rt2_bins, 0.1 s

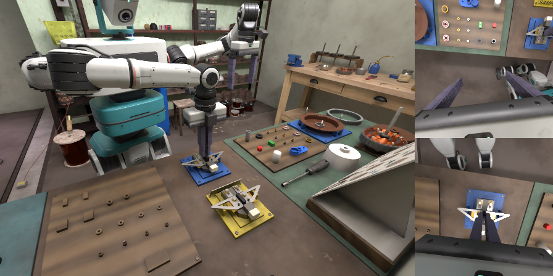R 432 85 58, 0 1 -100, 23 97 1, 9. L 315 401 219, 0 0 -100, 0 -100 0, 128. Base. Camera 832 -282 444, -62 59 -52, 68 74 2

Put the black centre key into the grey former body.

0 128 128 126 128 128 128 254 128 128 128 128 128 128 0 128 128 128
